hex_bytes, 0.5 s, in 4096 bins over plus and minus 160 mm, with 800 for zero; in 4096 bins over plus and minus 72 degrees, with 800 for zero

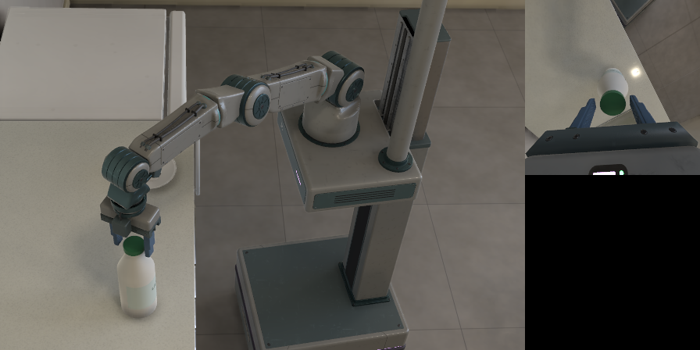R -190 1328 1065, 1 100 1, 92 0 -39, 62. Camera 1545, 4 72 69, 100 -6 0

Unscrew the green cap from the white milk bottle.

8067FF7F18028017F7B2D
